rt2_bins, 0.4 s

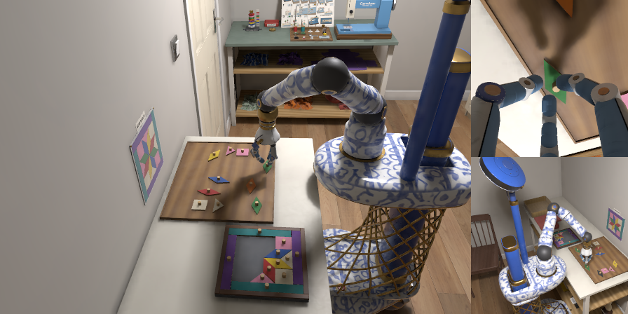R 403 -4 864, 0 1 -100, 55 -84 0, 18, tips 0 -17 147, 15 9 147, -15 8 146. Base. Camera 377 1150 1717, 10 -80 -59, -99 -9 -5

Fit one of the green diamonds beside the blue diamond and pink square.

0 128 113 126 127 128 125 223 128 128 128 128 128 128 128 128 128 128 128 128
